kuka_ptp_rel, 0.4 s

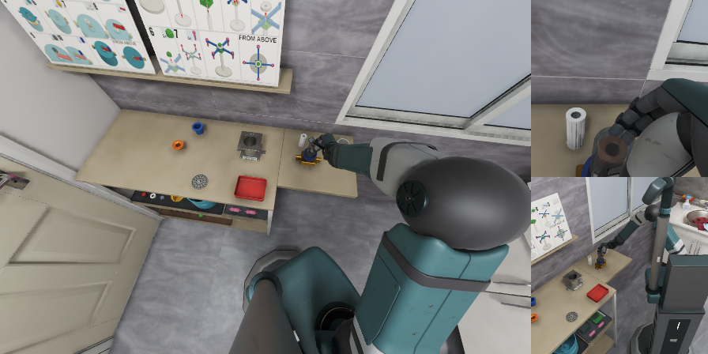R joints -56 34 111 -11 44, 369 529 111, -20 46 -87, 92 39 -1, 35, tips 15 21 124, 21 71 125, 4 72 124. Torso joints 628. Base. Head 61 64. Camera -30 228 739, 21 39 -90, 88 -48 0

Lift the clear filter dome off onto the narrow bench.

PTP_REL {A1 -0.03, A2 -0.76, A3 -0.04, A4 0.80, A5 0.02}
GRIP(20.6)
SET_index({index_x 0.0, index_y -1.0, index_z -0.1})
